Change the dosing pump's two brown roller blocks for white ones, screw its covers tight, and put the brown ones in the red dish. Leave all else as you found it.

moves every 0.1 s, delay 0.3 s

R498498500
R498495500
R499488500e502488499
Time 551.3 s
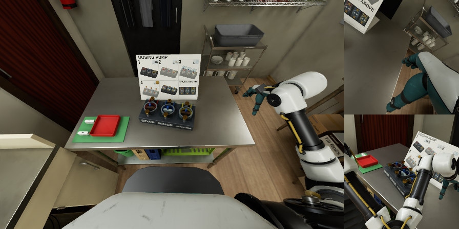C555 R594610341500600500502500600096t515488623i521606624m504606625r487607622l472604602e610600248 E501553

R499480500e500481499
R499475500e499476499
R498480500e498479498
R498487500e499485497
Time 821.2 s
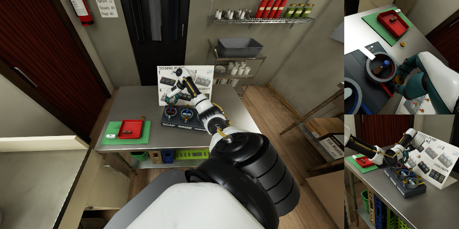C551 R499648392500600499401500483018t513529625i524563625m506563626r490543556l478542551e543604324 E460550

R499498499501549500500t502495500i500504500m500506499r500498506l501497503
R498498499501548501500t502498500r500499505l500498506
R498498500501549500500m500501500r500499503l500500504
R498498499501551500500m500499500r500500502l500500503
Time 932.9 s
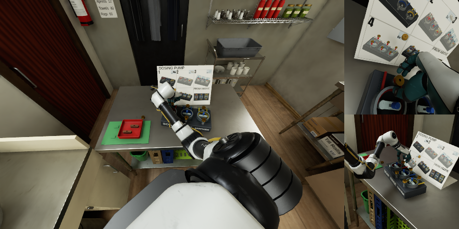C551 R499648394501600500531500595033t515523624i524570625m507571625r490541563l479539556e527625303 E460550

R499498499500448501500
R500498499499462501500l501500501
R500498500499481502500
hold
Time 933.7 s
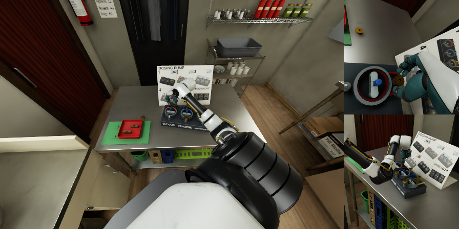C551 R498648393500600500425500567032t515524624i524570625m507570625r490541566l479539559e556615310 E460550

R500499500
hold
hold
Rt500501500i500498500m500498500
Rt500510500i500495500m500495500
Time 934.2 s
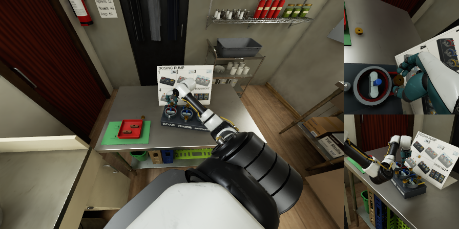C551 R498648393500600500426500567032t515524624i524570625m507570625r490541566l479539559e556614310 E460550

Ri500495500m500495500
Rt500504500i500494500m500495500
Rt500498500i500494500m500495500
Rt500503499i500499500m500499500
R499499499500500499500t501515496i499495498m499495498r500500498l500500499
Rt502527491i498491496m499492495r500500497l500500497
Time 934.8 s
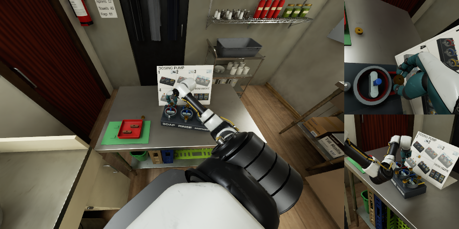C551 R498648393500600500426500567022t515528625i524565626m507565625r490541566l479539559e556614310 E460550

R499498499t503531488i498488495m499488494
R499498500500512500500i498488496r500500497
R499498500500532500500r500500497l501501498
R499498500501546500500i498488496l501501498
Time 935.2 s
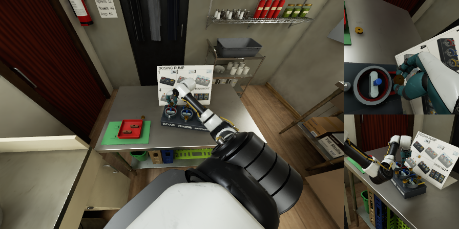C551 R499648393500600500426500567019t515529624i524563625m506563625r490541565l479539558e556615310 E460550

R499498500501550500500t502528489r500500497l501501498
R499498501501552500500l500500498
R499498501500552499500r500500497l500500498
R499498501500552499500
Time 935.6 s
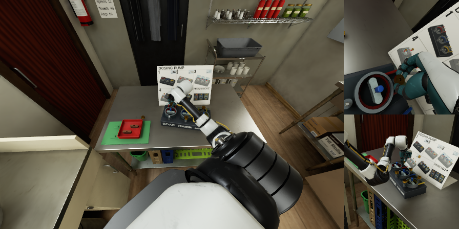C551 R498648393500600499455500589018t515530624i524563625m506563625r490541561l479540555e550620306 E460550

R500498501500551499500t504528489r500501498l500501498
R500497500501551499500
R500497500500551499500
R500497500500552499500r499501499l500501499
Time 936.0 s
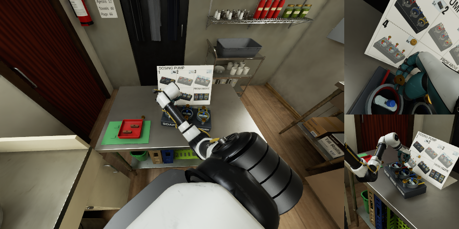C551 R499648394499600499525501597017t514530624i524562625m506563625r490540558l479540553e529626303 E460550

R501497500500551499500
R501497499500539499500
R501497498500520499500t509528490m499486495r500501499
hold
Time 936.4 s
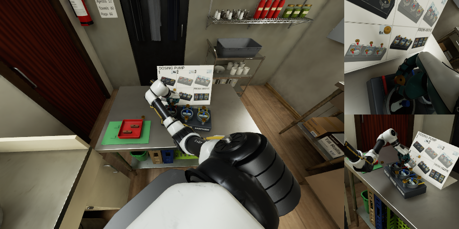C551 R499648394499600500583501556017t512531624i524562625m506564625r490542557l479541551e511619309 E460550

Rt512528490m500485494
Rt512526490m500487494
Rt505513497i499495499m500494498
Rt499500500i499500500m499500500
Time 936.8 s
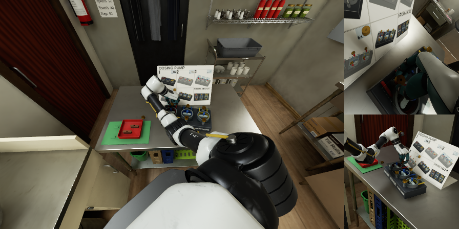C551 R499648393500600500597500525016t510531624i524561624m505564625r490543556l478542551e505613313 E460550

Rt499498500i500502500m500503500
Rt499496500i500504500m500505500
R500491498t502488499i500512500m500512500r500499502l500499502
R499480498t504487499i499514500m500509500r500499504l500499503
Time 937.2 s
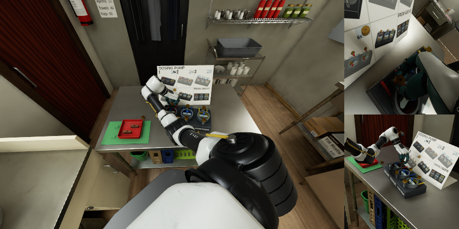C551 R499648393500600500597500525018t510530624i525562625m506565625r490543556l478542551e505613313 E460550

R490475497501490500500t505491500i499509500r500497505l501498506
R475477493500473500500t503498501m501501500r500499506l500499504
R462485489500459500500t502501501r500500504
R456492487500452500500r500501503l500500502
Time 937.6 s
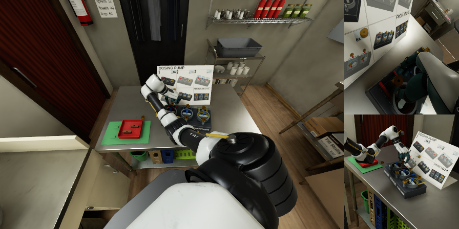C551 R499644393500600500597500525038t511520624i524572625m506575625r490542558l478541552e505612314 E460550

R455500487500450500500t501501500r500500502
R456504488500448500500r500500502
R458510488500448500500l500500501
R459516489501448500500r500500501l500500501
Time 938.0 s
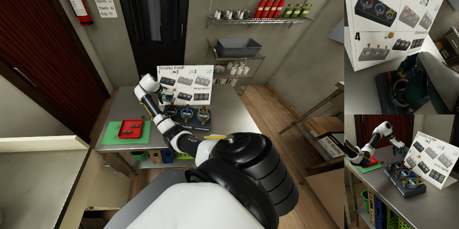C551 R485638390500600500573500568043t514518625i524576625m506576625r490541564l478540557e502617306 E460550

R461521489501449501500
R462525489500448501500
R464525490500451501500l501499501
R467524491500454501500
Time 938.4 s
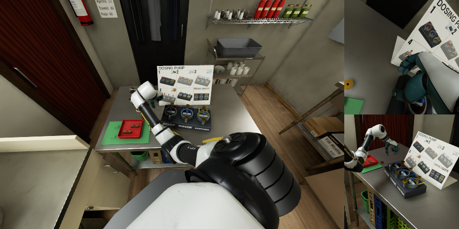C551 R468643386501600500508500600043t515518624i524576625m506576625r490541565l478540558e502623297 E460550

R471520492500461501500
R477516493500469501500
R483512494499476501500
R488508496499482501500
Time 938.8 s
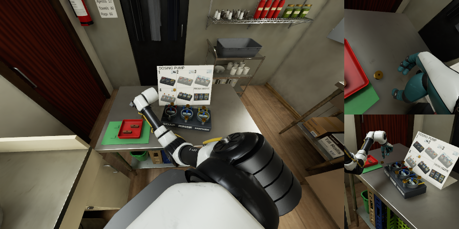C551 R453653382501600500442500582043t515518624i524576625m507576625r490541566l479539559e505625296 E460550

R493504497500489501500
hold
R500499498500499500500
hold
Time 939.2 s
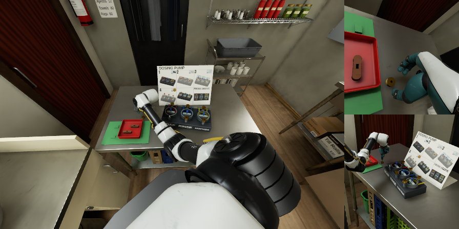C551 R445659380501600500416500555043t515518624i524576625m506576625r490541566l479539560e504622300 E460550

hold
R500504500
R500514500500501500500
R501519500
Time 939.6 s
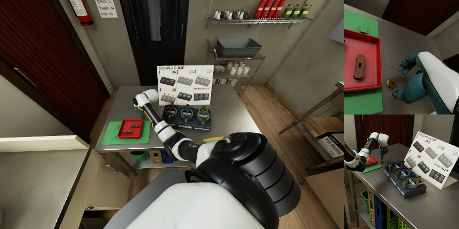C551 R444660380500600500414500551043t515518624i524576625m506576625r490541566l479539560e504622301 E460550

R501518499
R500514499500500500500
R500511498
R500506498
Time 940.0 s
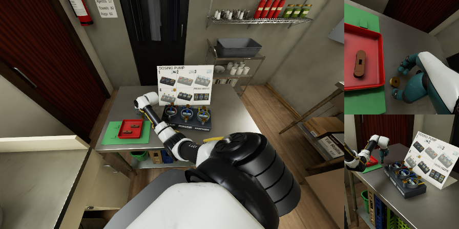C551 R445666381500600500415500552043t515518624i524576625m506576625r490541566l479539560e504622300 E460550

hold
hold
R500498499t500501500m500499500
Rt500512500i500489501m500488500
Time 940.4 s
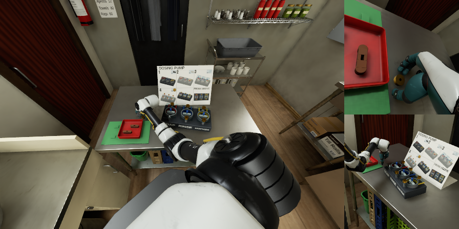C551 R445670381500600500415500552043t515518624i524576625m506576625r490541566l479539560e504622300 E460550

hold
Rt500512500i500488500m500488500
Rt501505499i499497499m500497499
Rt501512496i499494498m499495497r500500498l500500498
Rt502520493i499491497m499491496r500500497
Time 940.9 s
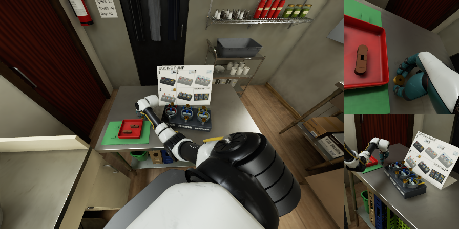C551 R445670381500600500415500552023t515528625i524567626m507565625r490541566l479539560e504622300 E460550

R499495499t502520493i499490497l501500497
R499491499t501519494i499489497m500490497r500500497l501501497
R499486499i498489497r500500497
R500484498l500500498
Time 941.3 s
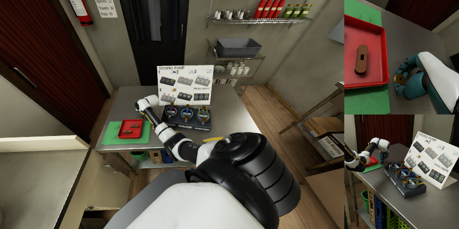C551 R445670381500600500415500552018t515531624i524565625m506564625r490541564l479539558e504622300 E460550

R500484499t501516495i498491497m500492497r500500497l500500498
R500487499t501513497i499493498m500494498l500500498
R500491499r500501497l500501498
Rl500501498
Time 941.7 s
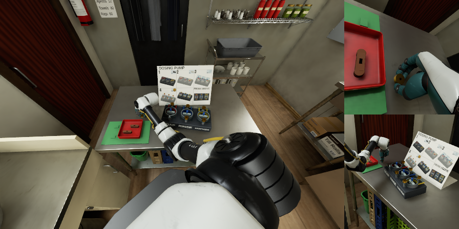C551 R445665381500600500415500552018t515531624i524564625m506563625r490540561l479540555e504622300 E460550

Rr500501498
hold
R500497499t500513496r499501499l500501499
R506491497500494500500
R516481494500485500500
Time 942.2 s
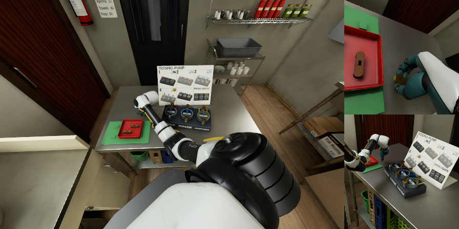C551 R445663381500600500415500552018t515530624i524564625m506563625r490541557l479541552e504622301 E460550

R527472492500477500500t501514495m500493497r500501499
R535464490500471500500t501517495i499492498
R539461489500467500500t502519494i498491497m499491496
R539461488499465500500i498490497
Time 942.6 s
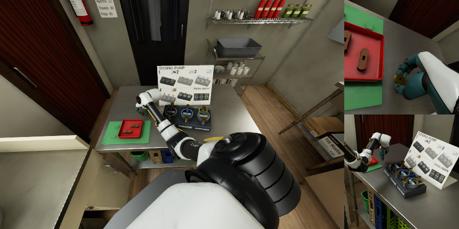C551 R449659379500600500408500540018t515530624i524564625m506563625r490542557l478542551e507622302 E460550

R541466487499465500500
R545473486499464500500
R549483485499465500500
R550491485499466500500
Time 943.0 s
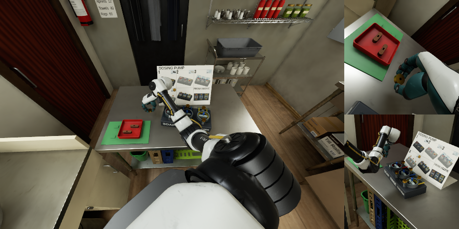C551 R464644375501600501400501495018t515531624i523565625m506563625r490543556l478542551e522619311 E460550

R547497486499469500500
R539500488499474500500
R527506491499482500500
R515512494499490500500
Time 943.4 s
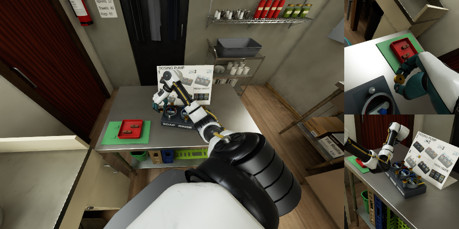C551 R484639370500600501414501449018t515531624i523565625m506563625r490543556l478542551e538613318 E460550

R506513497499496500500
R501509499
R500505499t501519493
R500501499500500499500
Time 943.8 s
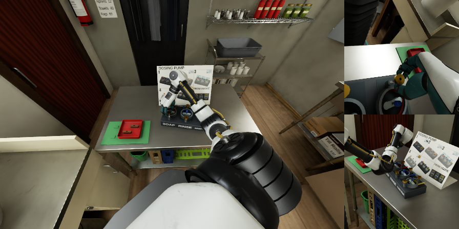C551 R494642367500600500427500431018t515531624i523564625m506563625r490543556l478542551e545611319 E460550

hold
Rt500512497i499493498m500494498
hold
hold
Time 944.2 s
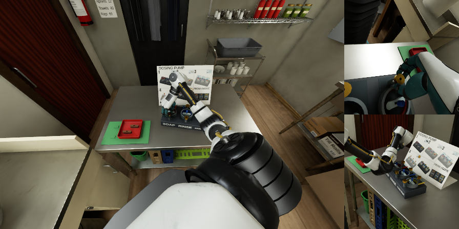C551 R494645367500600500428500431018t515531624i523565625m506563625r490543556l478542551e544611318 E460550

R499498498t500513496
hold
R499498498
hold
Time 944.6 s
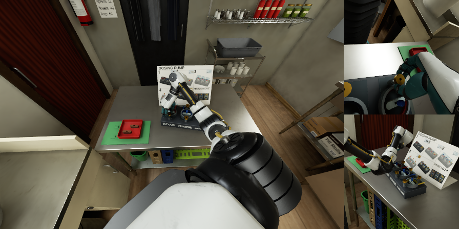C551 R494645367501600500428500431018t514530624i523564625m506563625r490543556l478542551e544611318 E460550

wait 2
R500499498
R501500498501500501500
R501502498
R501504498
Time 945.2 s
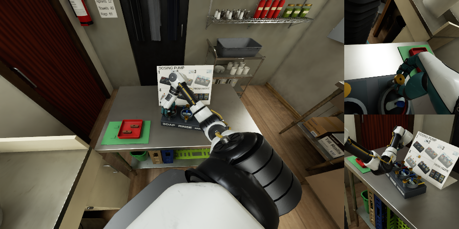C551 R494645367501600500428500431018t514530624i523564625m506563625r490543556l478542551e544611318 E460550

R500504499
R500504499
hold
hold
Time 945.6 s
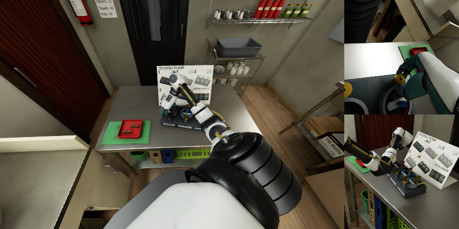C551 R494646367500600500428500431018t514530624i523564625m506563625r490543556l478542551e545612317 E460550

hold
R499499499500523500500t501517494i499491497m500492496
R500499499500546500500t502518494
R501498498500555500500t502520493i499489497m500490496
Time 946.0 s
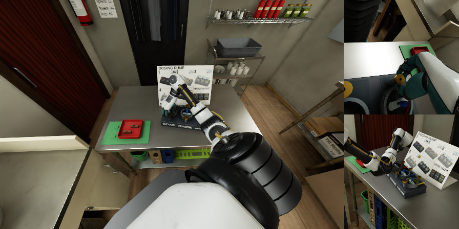C551 R494647367500600500428500431018t514530624i523564625m506563625r490543556l478542551e545612317 E460550

R500499498500554501500t502523492i498488497m500488496
R499499499500551501500t503526491i498486496m500486495
R499499499500550501500t504526490m500487494
R498499499501550500500
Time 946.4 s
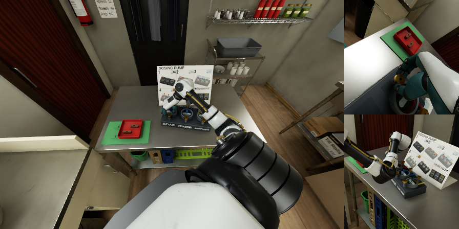C551 R494648367501600500401501483018t513531624i524564625m506563625r490543556l478542551e561611312 E460550

R498499499501551500500
R498499499500552500500
R498499499500553500500
R498499500500554500500
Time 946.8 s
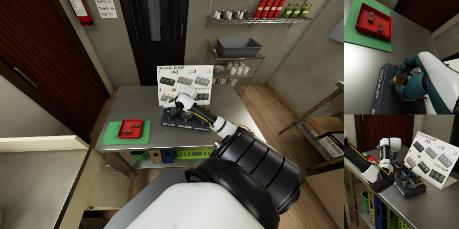C551 R494648367500600500419500559017t513531624i524563625m507562625r490543556l478542551e569616298 E460550

R498499500500555499500
R498499500500556499500t505528490
R498499500500557499500
R499499500500558499500
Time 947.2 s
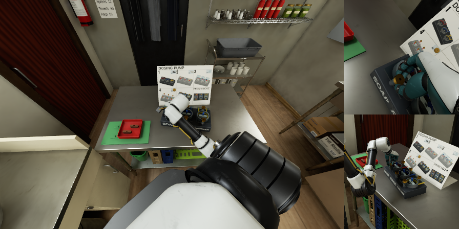C551 R494648367498600500472500596017t513530624i524563625m507562624r490543556l478542551e551629288 E460550

R498498500500559499500
R498498501500559499500t506528489m499488495
R499498501500543499500
R499498501500521499500
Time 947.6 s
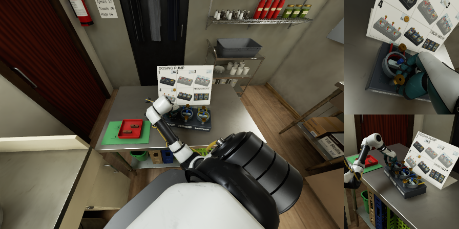C551 R495648367498600500550501587017t513530624i524563625m507562624r490543556l478542551e522634283 E460550

hold
Rt508528489
Rt507526490i498489496m499489495
R499498500t503512497i499495499m499495498
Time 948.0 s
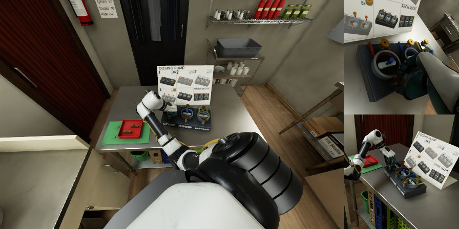C551 R495648367499600500585500553017t512530624i524562625m507562625r490543556l478542551e510630289 E460550

R498497500500499500500t499500500i500501500m500501500
R498497500500483500500t499497500i500502500m501503500
R499498500500461500500t499496500i500504500m501504500
R500498498500446500500t501493500i500507500m500507500r500498502l500499501
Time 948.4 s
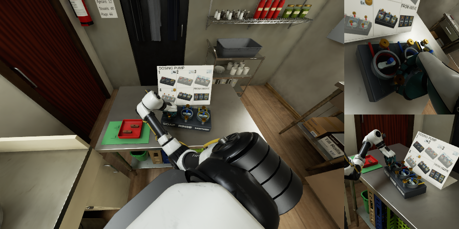C551 R494648367499600500585500553018t513530624i524563625m506562625r490543556l478542551e509630289 E460550

R500498498501442500500t502495500i500506500m500507500r500498506l501498505
R500498498501441500500t502497500i500503500m499504500r500500505l500499504
R500498499501443500500t502500500r500499503l500499503
R499498499501445500500m500499500r500500502l500500502
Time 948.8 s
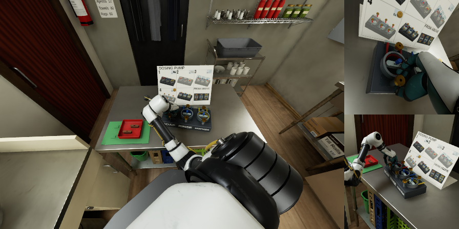C551 R494647367499600499544501590030t513524625i524569625m507569625r490542557l478541551e518633283 E460550

R499499499500446500500r500500502
R499499498500446501500r500500502
R499498498499448501500r500500502l500500502
R499498499499449501500r500500502
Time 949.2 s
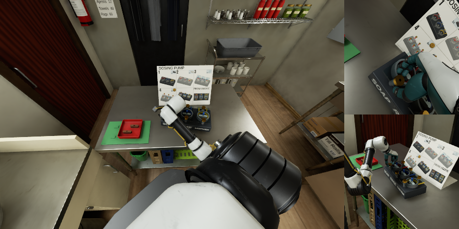C551 R494647367501600501465499594033t515523625i524570625m506571625r490541562l478540556e544632285 E460550

R499498500499450501500r500500502
R499498500500451501500l501500501
R499498500500451500500r500499501
R499498500499450500500
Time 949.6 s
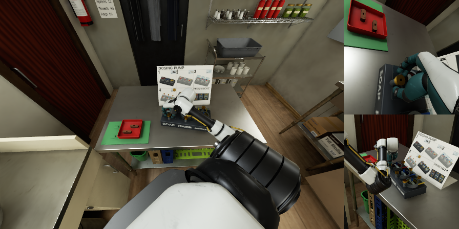C551 R494648366501600501411500546033t515523625i524570625m507571625r490541564l478540558e569616299 E460550

R499498500499448500500l500499501
R499498500499445500500
R499497499499452500500
R499497498499473500500
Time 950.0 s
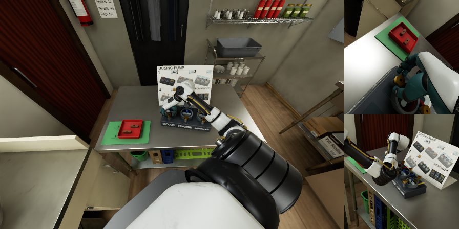C551 R494647367500600501403500477032t515523625i524570625m507571625r490540566l479540559e564611310 E460550

hold
hold
hold
hold
